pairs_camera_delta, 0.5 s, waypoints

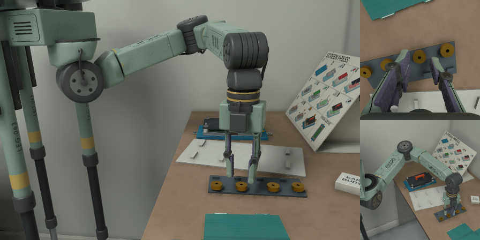R 130 105 619, 4 96 29, -92 -8 38, 33. Base. Camera 339, -4 -96 -29

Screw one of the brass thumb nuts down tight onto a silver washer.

position x=+1 y=+22 z=+7 | base forward=+0 left=+0 turn_left=+0.0
